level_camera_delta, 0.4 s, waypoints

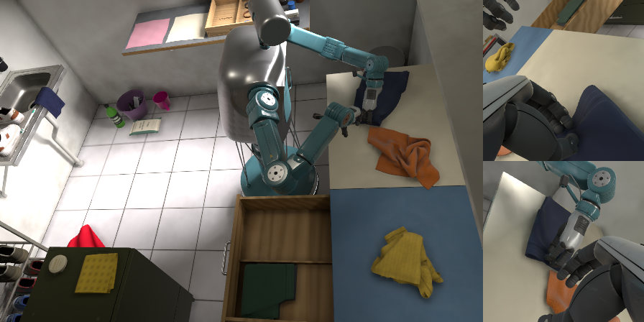R 145 1159 921, 1 100 0, 62 0 78, 51, tips 15 14 125, 21 79 125, 4 80 125. L 240 1284 1068, 0 100 -1, 30 1 95, 10, tips 16 -39 120, 21 -62 123, 4 -66 123. Base. Camera 2121, -19 79 58, 97 24 0

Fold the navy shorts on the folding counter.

R500499500500500501499t500501500i500500500 L500504502501500500509t499509503i500497501m500500500 B500500500
